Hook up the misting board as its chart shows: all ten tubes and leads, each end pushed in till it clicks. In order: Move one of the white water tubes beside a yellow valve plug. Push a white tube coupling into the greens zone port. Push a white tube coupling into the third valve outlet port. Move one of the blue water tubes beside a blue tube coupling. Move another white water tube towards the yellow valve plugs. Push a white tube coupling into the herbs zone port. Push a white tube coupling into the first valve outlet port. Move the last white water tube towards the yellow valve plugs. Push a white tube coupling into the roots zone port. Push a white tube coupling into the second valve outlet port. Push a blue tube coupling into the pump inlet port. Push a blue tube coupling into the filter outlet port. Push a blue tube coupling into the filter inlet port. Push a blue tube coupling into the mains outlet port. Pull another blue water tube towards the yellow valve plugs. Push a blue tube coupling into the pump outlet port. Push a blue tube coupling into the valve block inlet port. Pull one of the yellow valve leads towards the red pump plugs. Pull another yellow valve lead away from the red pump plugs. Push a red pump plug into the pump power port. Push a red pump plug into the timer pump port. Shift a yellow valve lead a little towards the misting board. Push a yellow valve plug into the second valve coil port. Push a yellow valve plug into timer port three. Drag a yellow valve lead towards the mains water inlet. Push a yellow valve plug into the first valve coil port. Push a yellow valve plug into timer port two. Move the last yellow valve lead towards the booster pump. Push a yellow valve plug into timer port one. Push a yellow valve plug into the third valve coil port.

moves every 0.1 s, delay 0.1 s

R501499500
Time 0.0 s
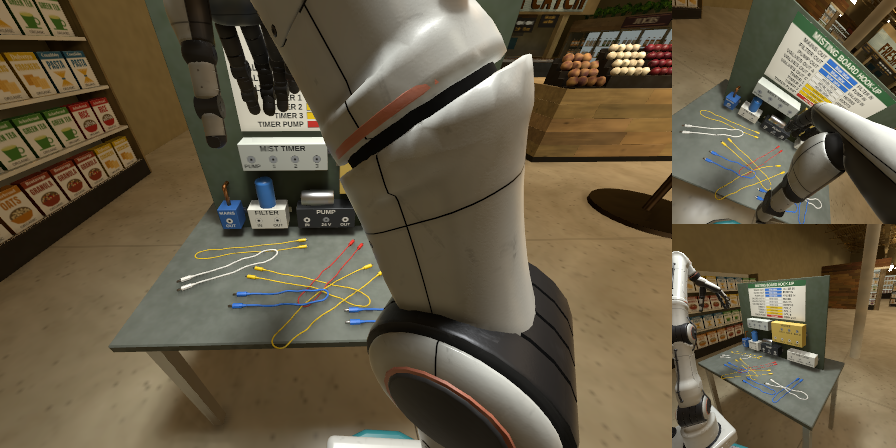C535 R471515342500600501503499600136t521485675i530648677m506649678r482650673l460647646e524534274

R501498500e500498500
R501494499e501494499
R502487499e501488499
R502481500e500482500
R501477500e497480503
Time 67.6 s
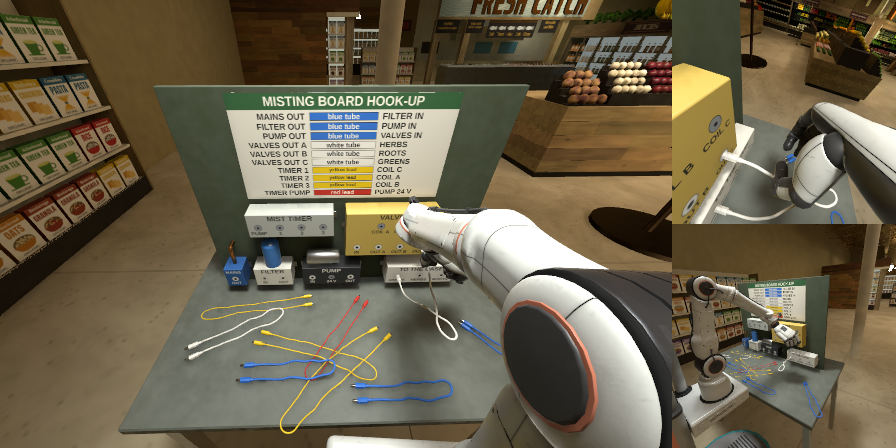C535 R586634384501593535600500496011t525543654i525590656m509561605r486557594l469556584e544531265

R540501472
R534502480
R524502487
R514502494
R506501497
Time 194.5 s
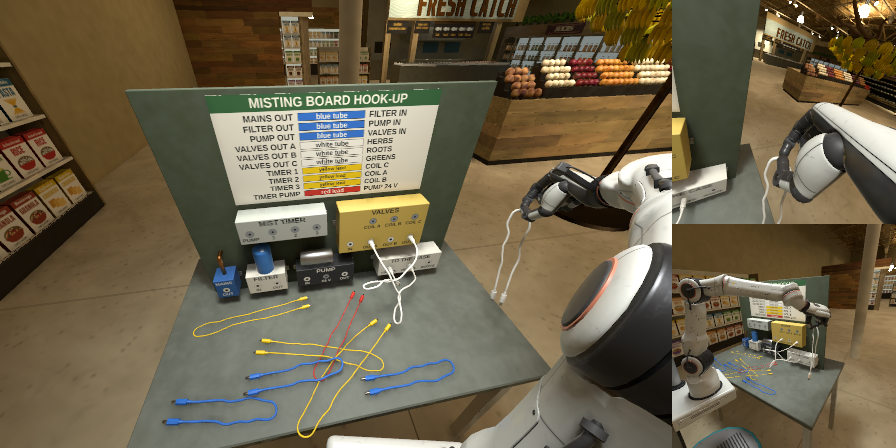C535 R632590399479592532541479589000t525554656i527572658m509564589r485562579l468560572e562535277

R490520529486481498500
R488527534488487499500
R488533533492495504500t503523486i505478484
R489536524495501507500t502519489i504482487m500500499r500500499
R489537496498503505500
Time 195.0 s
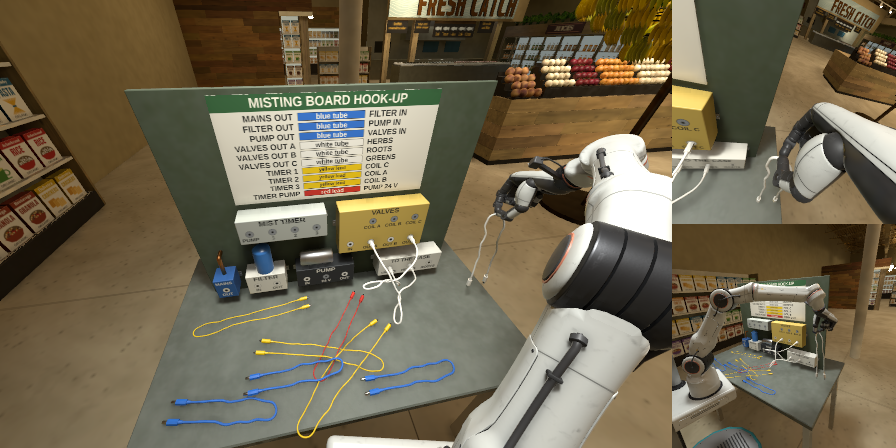C535 R626606414472596507523499597000t525554656i527572658m509564589r485562579l468560572e575546297

R488538467500502502500t503521488i505480486
R487535448t503524486i505477483m500500501
R485530439t504525485i506476482r500500501
R482528433
R481528431
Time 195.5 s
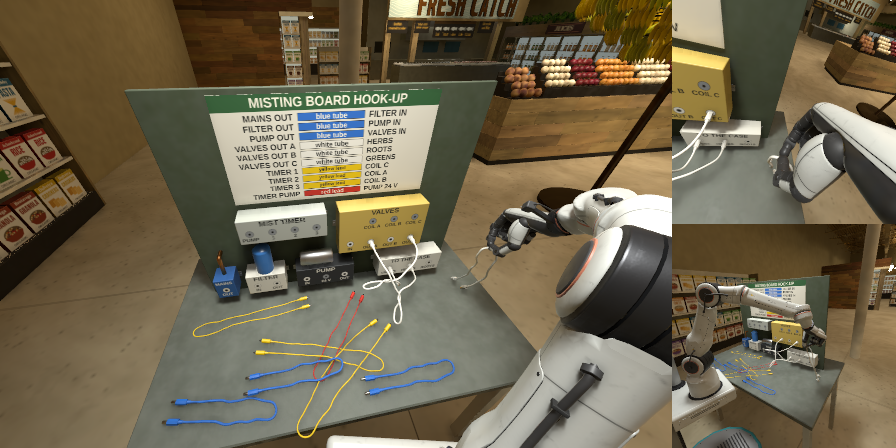C535 R619625388470595509525499597000t525554656i527572658m509564589r486561579l468560572e564536280

R481532432
R482537436
R484543441
R486547448
R488549455
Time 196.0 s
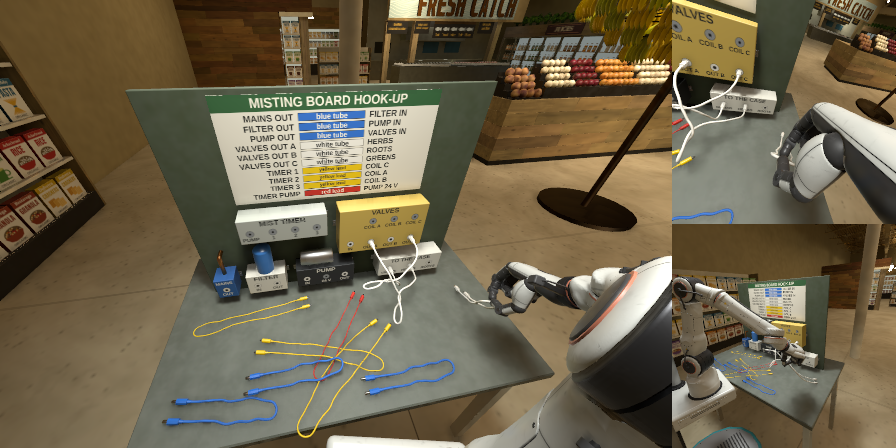C535 R611647355471595509525498597000t525554656i527572658m509564589r486561580l469560572e555532267

R489551461t503525485r500500499
R491552468t503524486i505478484
R493552474t504525485i506476482
R494550479
R495548484499500500500
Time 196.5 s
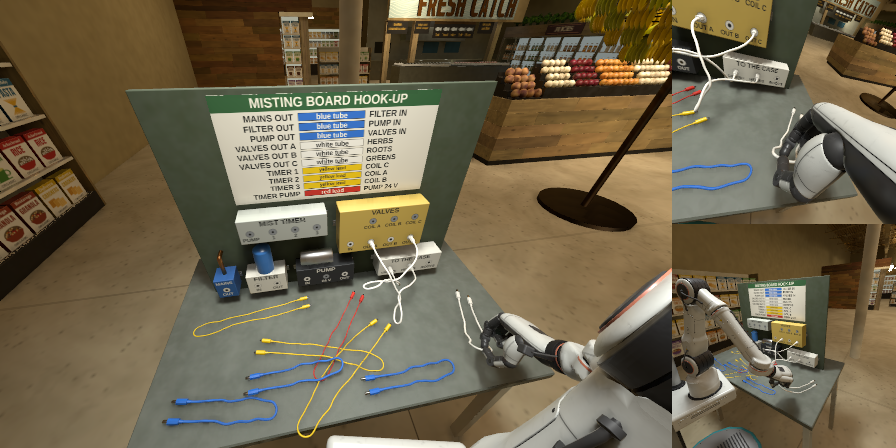C535 R606675339470595508524499597000t525554656i527572658m509564589r486561579l469560572e566535271

R497545489
R498538493
R498530496
R499523498
R500516499
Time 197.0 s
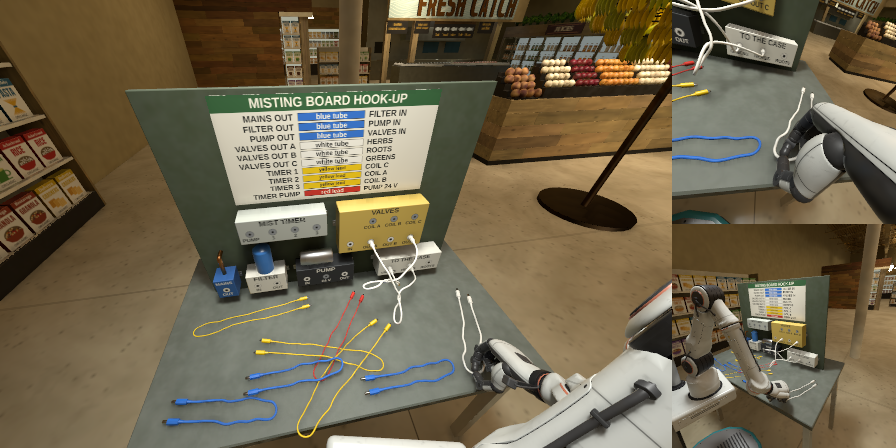C535 R605695335469595508524500597000t525554656i527572658m509564589r486561579l469560572e582542278

R500508499
Rt503525485i505477483
Rt503524486
Rt503525485i505476482
hold
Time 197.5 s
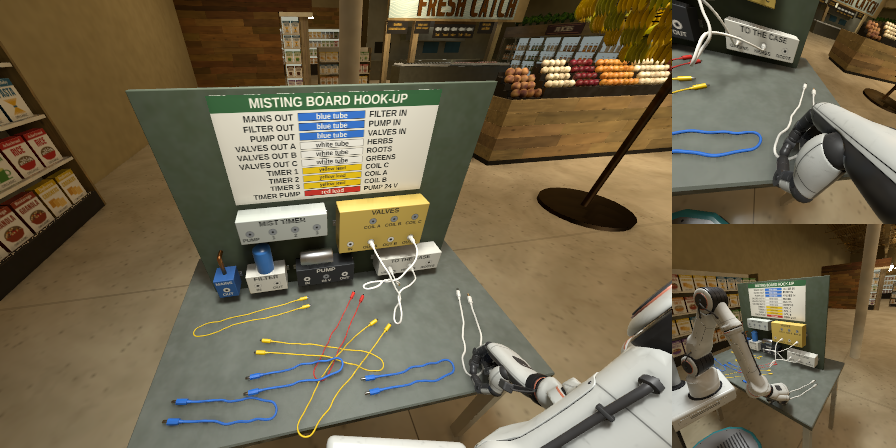C535 R606696335470595508524500597000t525554656i527572658m509564589r486561579l469560572e584543279

R499500500t502522487i504481485m500499502r500500501l501499502
Rt501508493i501496493m500498507r500496504
R500499500t500494498i499512498m499497512r500495509l502496508
R500499500t500489500i498516500m499499512r500498508l501497511
Rt499487502i497516502r500500505
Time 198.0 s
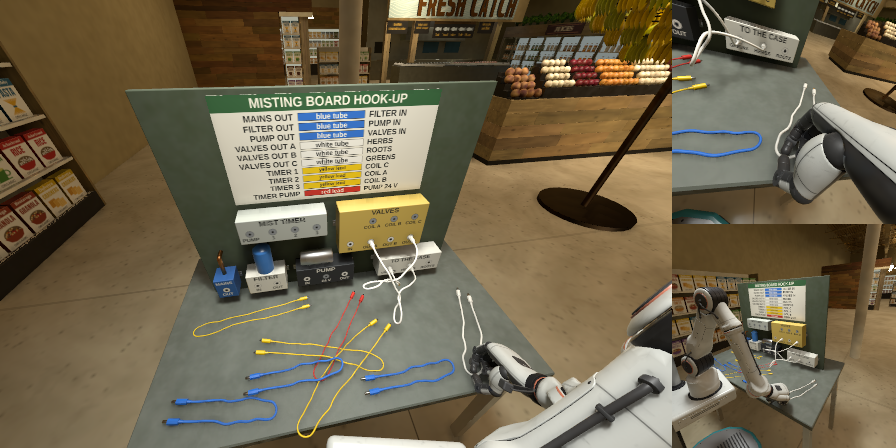C535 R606696335470595508524500597001t525550654i526583656m509561601r486557588l470555580e584543279

Rt500494501i499507501r500500503
Rt500499500i500501500m500500502r500500503
Rr500500503
Ri500499500r500500503
hold
hold
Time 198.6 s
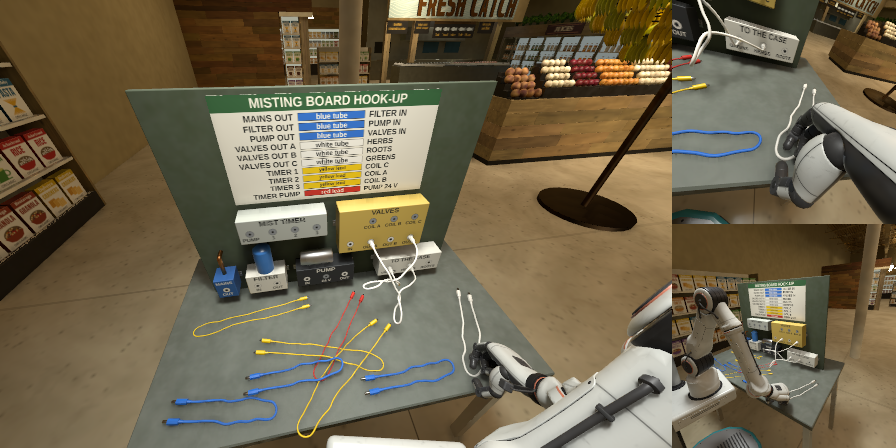C535 R606696335470595508524500597010t524544655i525590657m509561605r486557594l470556584e584543279

R499500500
R498500500
hold
hold
R500498500t500499500i499500500
R500491500t500496500i499503500
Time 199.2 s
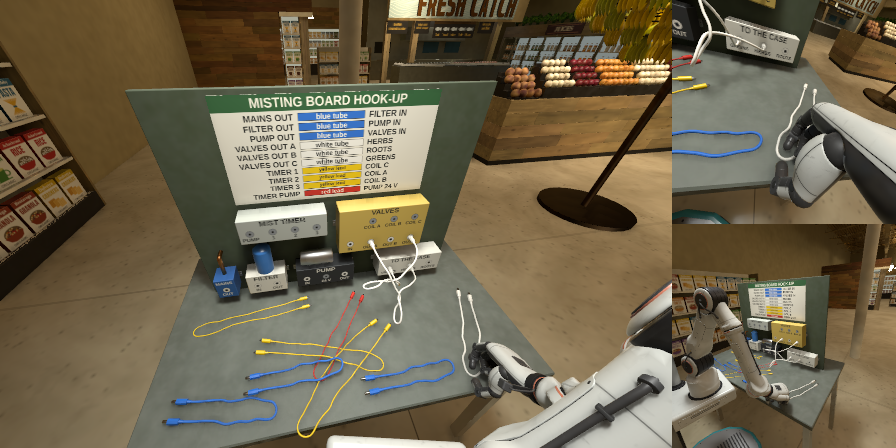C535 R605696335470595508524500597011t524544655i525590657m509561605r486557594l470556584e584543279

R501483500500501500500
R508474505501507501500
R515469512502514502500
R520470519503520502500
R522476525503523502500
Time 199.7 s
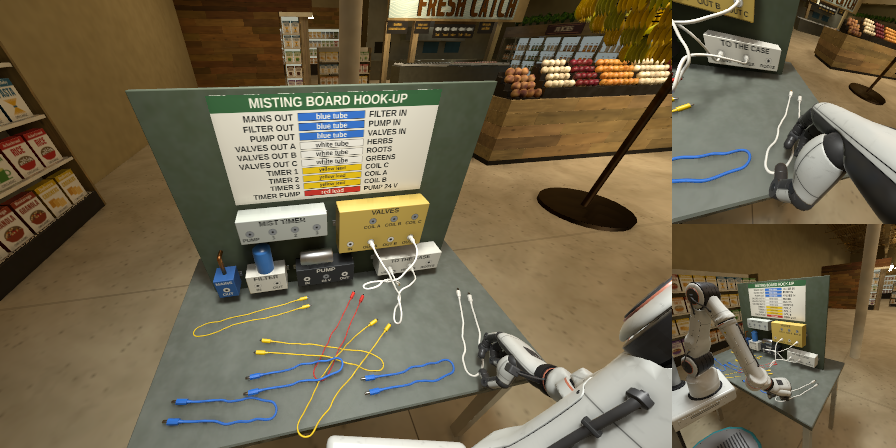C535 R611683340470594516543498590016t524540655i524593657m509562605r486557594l470556584e573537274

R523483533503525503500
R522488540503526503500
R518494541503524502500
R515498541503521501500
R513501538502518500500
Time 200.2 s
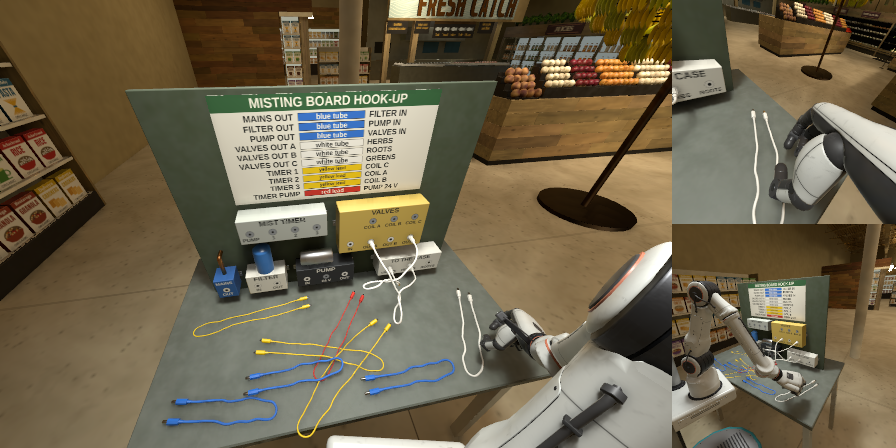C535 R622677362475591533577498564016t524540655i524593657m509562605r486557594l470556584e569537280

R510503535502516500500
R507504532502514500500
R507506530502513500500
R506506530502512500500
R505507529501511500500
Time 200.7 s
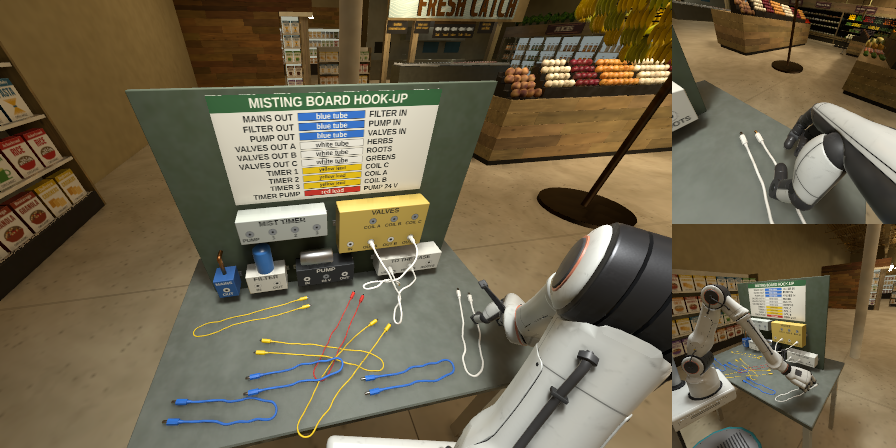C535 R627680380483589542591498541016t524540655i524593657m509562605r486557594l470556584e571541291

R504508528501511500500
R504510527502511500500
R503512526501510500500
R502513523501508500500
R501513518501506500500
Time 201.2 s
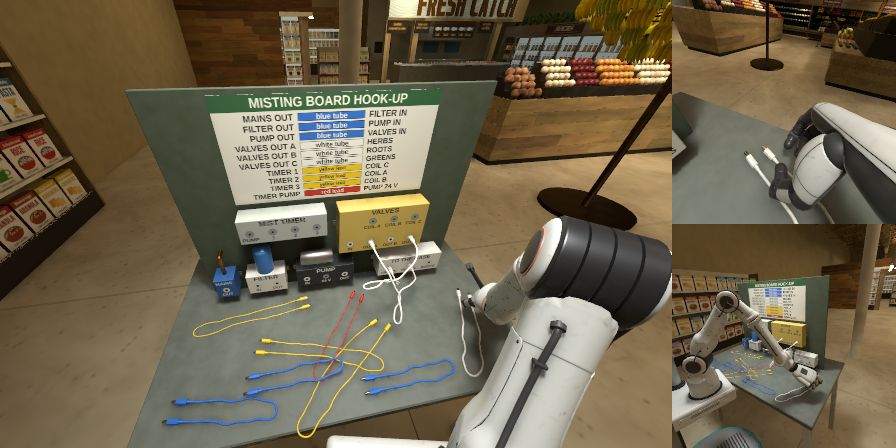C535 R630685395489588546597500524016t524540655i524593657m509562605r486557594l470556584e572548303

R500509510500504499500
hold
hold
hold
hold
hold
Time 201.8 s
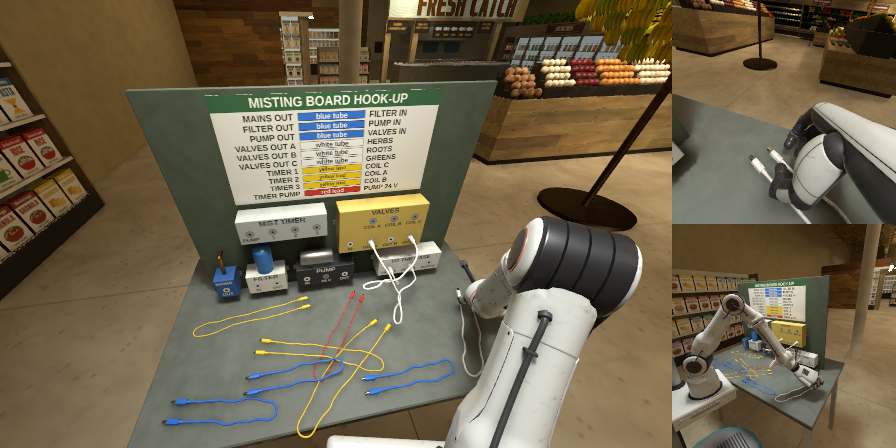C535 R630687398491588546598499521016t524540655i524593657m509562605r486557594l470556584e572550306

hold
R500499499
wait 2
R503501502500504504500t500503500i500499500
R505504506500509507500t501507498i501495498m500500499r500500499
R505506508499510508500t500503500i500497500m500500501r500501500
R504508508499509508500t500503499i501496498m500501500
R502510504499506507500t500508497i501491496m500500496r500501497l501500497
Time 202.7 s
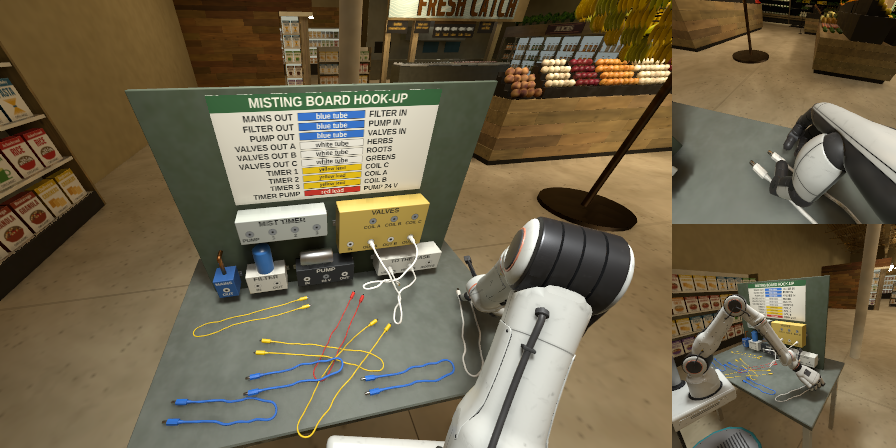C535 R632690401488587547599509509010t525545654i525590656m509561605r486557593l470556584e574553309

R501511501499502506500t500498500i500499500m500500501r500500501l500500501
R500509499500500504500t500499501i500499501m500500501r500499500l500500501
R501505499t499495502i499504502m500501503r500500502
R502502498500502500500
R504500497500504499500
